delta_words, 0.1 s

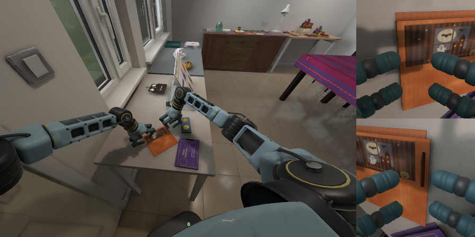R -55 539 448, -38 88 -28, 72 47 51, 26, tips 19 -21 109, 19 21 109, -19 21 109, -19 -21 109. L -167 541 369, 26 95 18, 78 -31 55, 25, tips 19 21 109, 19 -21 109, -19 -21 109, -19 21 109. Base. Head -25 46. Camera 573, 0 72 69, 100 -1 0

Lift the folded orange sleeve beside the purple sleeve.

R right 3 up 2 near 2 tipaway 0 close 1t500500500i500500500m500500500r500500500 L right 3 up 2 near 2 tipaway 0 close 1t500500500i500499500m500500500r500500500 B514510500
